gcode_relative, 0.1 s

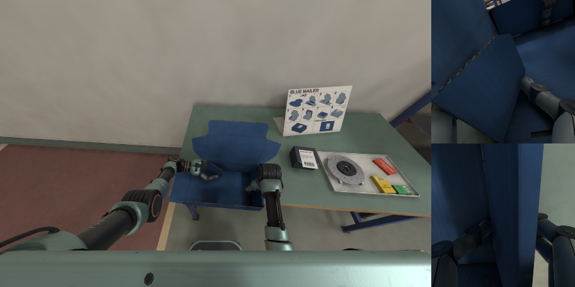R 375 -201 819, 0 0 -100, -10 -100 0, 29, tips 0 -22 144, 12 24 146, -12 24 146. L 507 -5 825, -1 -96 -27, -91 11 -39, 40, tips 0 30 145, 12 -28 147, -12 -26 147. Base. Head 0 52. Camera 124 2 1545, 62 0 -78, 0 -100 0

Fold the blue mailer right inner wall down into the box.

T1 G91 G1 X-0.1 Y-0.4 Z0.0 A0.0 B0.0 C0.0 S31.6
T2 G91 G1 X-0.1 Y-0.4 Z0.1 A0.0 B0.0 C0.0 S43.6
